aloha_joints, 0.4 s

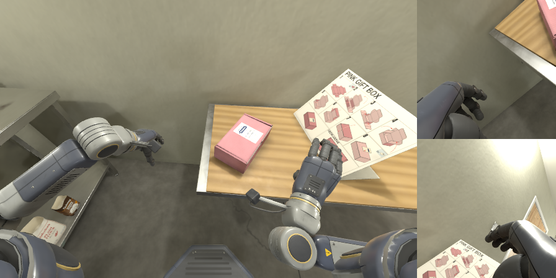R joints 79 53 -147 142 -76 -115 82, 357 -281 1000, 73 -50 -47, 39 -26 88, 90, tips 15 -6 125, 21 99 126, 4 99 126, -13 99 122, -28 99 105. L joints 65 67 -79 125 51 -84 42, 434 193 914, 0 0 -100, -98 17 0, 61, tips 22 -14 128, 22 -105 124, 4 -74 122, -11 -55 113, -23 -43 96. Torso joints 506. Base. Head 0 49. Camera 110 0 1365, 66 0 -75, 0 -100 0
[1.126, 1.175, -1.376, 2.175, 0.890, -1.465, 0.727, 0.63, 0.022, -0.014, 0.128, 0.022, -0.105, 0.124, 0.004, -0.074, 0.122, -0.011, -0.055, 0.113, -0.023, -0.043, 0.096, 1.372, 0.929, -2.569, 2.483, -1.327, -2.011, 1.427, 0.94, 0.015, -0.006, 0.125, 0.021, 0.099, 0.126, 0.004, 0.099, 0.126, -0.013, 0.099, 0.122, -0.028, 0.099, 0.105, 0.506, 0.000, 0.000, 0.000, -0.001, 0.852]

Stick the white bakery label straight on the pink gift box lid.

[1.126, 1.175, -1.376, 2.175, 0.890, -1.465, 0.727, 1.00, 0.015, 0.012, 0.123, 0.021, -0.105, 0.125, 0.004, -0.106, 0.125, -0.012, -0.106, 0.121, -0.028, -0.104, 0.103, 1.372, 0.930, -2.569, 2.483, -1.327, -2.011, 1.427, 0.94, 0.015, -0.006, 0.125, 0.021, 0.099, 0.126, 0.004, 0.099, 0.126, -0.013, 0.099, 0.122, -0.028, 0.100, 0.105, 0.506, 0.000, 0.000, 0.000, 0.000, 0.852]
